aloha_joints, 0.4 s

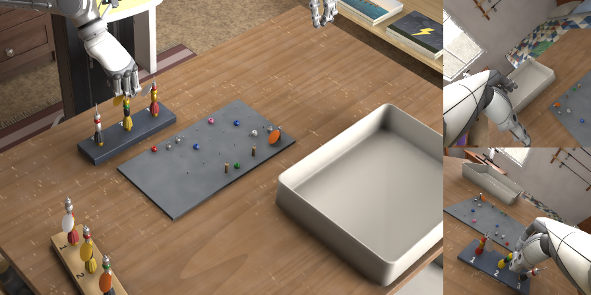R joints 101 87 -85 123 -98 59 -123, 529 -228 132, 2 7 -100, 99 14 3, 0, tips 18 42 122, 19 63 123, 7 47 75, -10 45 67. L joints 99 54 -56 100 77 -98 65, 678 135 323, 0 0 -100, -100 0 0, 104, tips 9 10 133, 25 -112 135, 6 -113 135, -11 -113 131. Torso joints 570. Camera 1686 -809 1203, -58 43 -69, 56 83 5
[1.730, 0.939, -0.969, 1.746, 1.345, -1.703, 1.139, 1.00, 0.009, 0.010, 0.133, 0.025, -0.112, 0.135, 0.006, -0.113, 0.135, -0.011, -0.113, 0.131, 1.761, 1.524, -1.488, 2.144, -1.705, 1.029, -2.152, 0.00, 0.018, 0.042, 0.122, 0.019, 0.063, 0.123, 0.007, 0.047, 0.075, -0.010, 0.045, 0.067, 0.570]

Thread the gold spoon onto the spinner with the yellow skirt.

[1.730, 0.939, -0.969, 1.746, 1.345, -1.703, 1.139, 1.00, 0.009, 0.010, 0.133, 0.025, -0.112, 0.135, 0.006, -0.113, 0.135, -0.011, -0.113, 0.131, 1.732, 1.518, -1.496, 2.163, -1.754, 1.013, -2.110, 0.00, 0.018, 0.044, 0.121, 0.019, 0.061, 0.123, 0.007, 0.047, 0.076, -0.010, 0.044, 0.067, 0.570]
